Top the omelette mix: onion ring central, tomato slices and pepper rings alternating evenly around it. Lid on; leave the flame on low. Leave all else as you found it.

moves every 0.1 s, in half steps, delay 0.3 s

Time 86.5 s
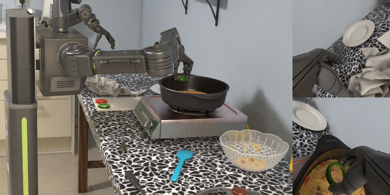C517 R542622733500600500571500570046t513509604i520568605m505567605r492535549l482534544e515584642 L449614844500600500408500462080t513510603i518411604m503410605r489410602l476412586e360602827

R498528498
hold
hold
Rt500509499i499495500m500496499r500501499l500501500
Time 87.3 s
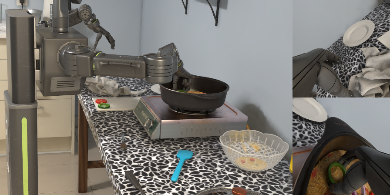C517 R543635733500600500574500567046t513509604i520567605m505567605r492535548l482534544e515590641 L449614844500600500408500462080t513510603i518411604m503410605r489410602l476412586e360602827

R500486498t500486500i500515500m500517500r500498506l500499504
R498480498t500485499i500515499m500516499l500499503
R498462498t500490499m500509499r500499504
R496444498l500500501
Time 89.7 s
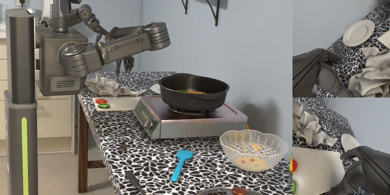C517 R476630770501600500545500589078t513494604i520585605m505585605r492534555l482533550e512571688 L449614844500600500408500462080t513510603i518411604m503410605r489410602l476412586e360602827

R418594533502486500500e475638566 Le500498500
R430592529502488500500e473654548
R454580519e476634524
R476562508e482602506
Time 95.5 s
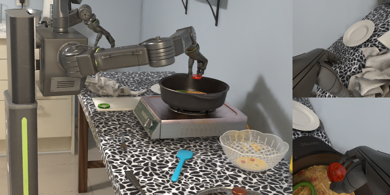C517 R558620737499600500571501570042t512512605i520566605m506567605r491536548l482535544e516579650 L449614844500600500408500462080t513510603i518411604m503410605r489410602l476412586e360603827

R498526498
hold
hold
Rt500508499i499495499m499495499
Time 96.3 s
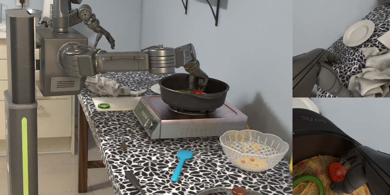C517 R560635737500600500574500568042t513512604i520566605m506566605r491536548l482535544e517585650 L449614844500600500408500462080t513510603i518411604m503410605r489410602l476412586e360603827

R498488498t500484500i500514500m500517500r500499506l500499503
R498478498t500484499i500515499r500499505
R498462498m500509499r500500504l500499502
R498440498
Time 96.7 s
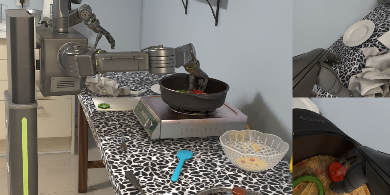C517 R560635737500600500574500568046t513511605i520569606m505569606r492535549l482534545e517585650 L449614844500600500408500462080t513510603i518411604m503410605r489410602l476412586e360603827

R492412498500492500500l500500501
R480394502500480500500l500500501
R448400513500472500500l501500501e490454498
R414424525500468500500e492462500
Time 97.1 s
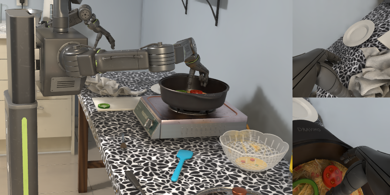C517 R560627737500600500574500568076t513495604i520583605m505584605r492534555l481533548e517583649 L449614844500600500408500462080t513510603i518411604m503410605r489410602l476412586e360603827

R386456533500470500500l501500501e494472502
R374482538500470500500e498486508
R371498540500472500500e500490516
R369504540500470502500l500499501e500488520
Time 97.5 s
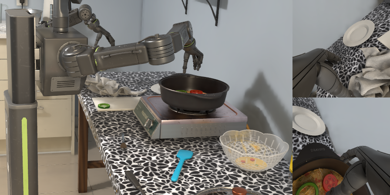C517 R550611740500600500561500579076t513495604i520584605m505584605r492534555l482533549e515575649 L449614844500600500408500462080t513510603i518411604m503410605r489410602l476412586e360603827

R368512538500470502500
R368522536500468502500
R370536534502470502500
R372546532502470502500
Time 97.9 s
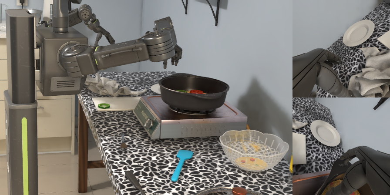C517 R527610748501600500546500589076t513495604i520584605m505584605r492534555l482533550e515573651 L449614844500600500408500462080t513510603i518411604m503410605r489410602l476412586e360603827

R376558528500470502500
R380566526500470502500
R386576521500472502500
R390580519502472502500
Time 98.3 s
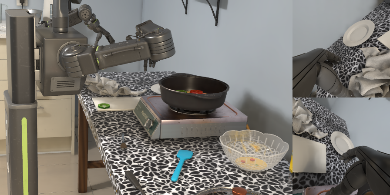C517 R505617754501600500529500596076t513495604i520584605m505584605r492534555l482532550e516573657 L449614844500600500408500462080t513510603i518411604m503410605r489410602l476412586e360603827

R394586517500472502500e505538570
R398588517500472502500
R400590515500472500500
R400592515502472500500
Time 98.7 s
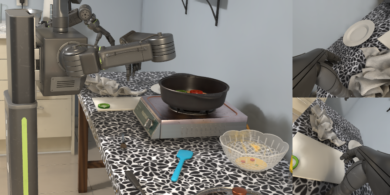C517 R487628758500600500514500599076t513495604i520584605m505584605r492534555l482532550e518577668 L449614844500600500408500462080t513510603i518411604m503410605r489410602l476412586e360603827

R408592513502474500500
R420590511502478502500
R446578507500486502500
R472560502500492500500
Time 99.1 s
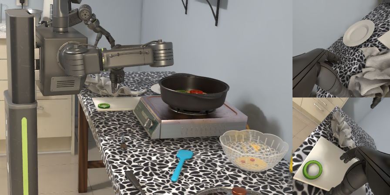C517 R467647762500600500495500600076t513495604i520584605m505584605r492534555l482532550e517586681 L449614844500600500408500462080t513510603i518411604m503410605r489410602l476412586e360603827

R490536500
hold
hold
hold
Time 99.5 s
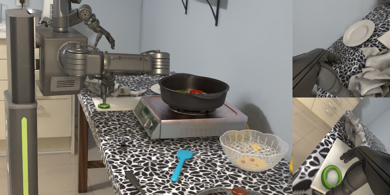C517 R458660764500600499486500599076t513495604i520584605m505584605r492534555l482532550e515598690 L449614844500600500408500462080t513510603i518411604m503410605r489410602l476412586e360603827

R500514496502502500500t500504500i500496500m500497500
R502526494t500510500i500491500m500491500
R502524494t500513500i500487500m500488500
R500512496t500513500i500488500m500488500
Rt500513500i500487500m500488500
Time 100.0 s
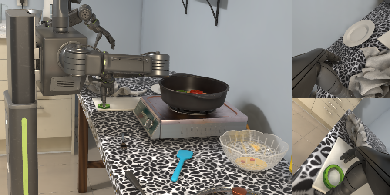C517 R458662764500600500486500599075t513495604i520583605m505583605r492534555l482532550e515600691 L449614844500600500408500462080t513510603i518411604m503410605r489410602l476412586e360603827

Rt500513500i500488500m500488500
Rt500502500i500499500m500500501
R500500498t501507500i499500500m500500499r500500499l500500499
R500494498t501510499i499499499m500500499r500500497l501500498
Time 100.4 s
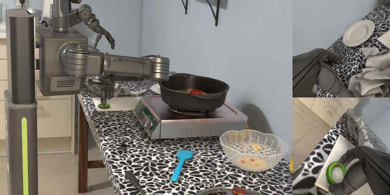C517 R458665764500600500487500599050t513508604i520569605m505571605r492534555l482532550e515603690 L449614844500600500408500462080t513510603i518411604m503410605r489410602l476412586e360602827

R500486498i500497499m500498499
R498468498i500495500m500496500l501500498
R498452498t500507500r500500498l500500498
R498436498r500500498l500500498
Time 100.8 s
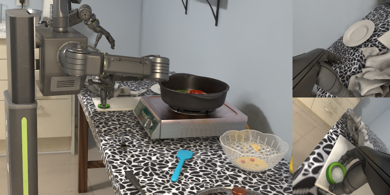C517 R458665764500600500487500599048t513510605i520569605m505570605r492534554l482532549e515602690 L449614844500600500408500462080t513510603i518411604m503410605r489410602l476412586e360603827

R500432498
R500450496r500500498l500501498
hold
hold
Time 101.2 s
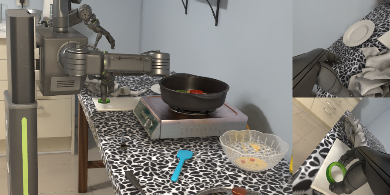C517 R458657764500600500487500599046t513510605i520568606m505570605r492534552l482533547e516597690 L449614844500600500408500462080t513510603i518411604m503410605r489410602l476412586e360603827

hold
Rr500501499l500501499
hold
hold
R500500500
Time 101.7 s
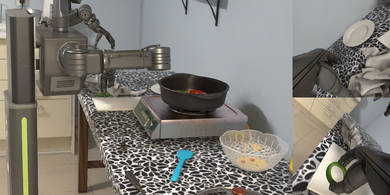C517 R458651764500600500487500599046t513510605i520568606m505569605r492535549l482534544e516592690 L449614844500600500408500462080t513510603i518411604m503410605r489410602l476412586e360603827

Rr500501499
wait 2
R516484492500504500500
R536468488500508500500
R562446481500514500500
R580432477500518500500
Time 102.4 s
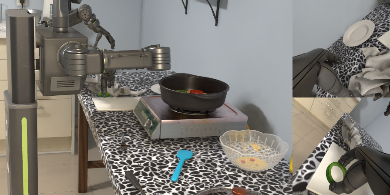C517 R458651764500600500487500599046t513510605i520568606m505569605r492535548l482534544e516592690 L449614844500600500408500462080t513510603i518411604m503410605r489410602l476412586e360603827

R594420473500522500500
R598416473500524500500
R600416473500524500500
R600416473500524500500
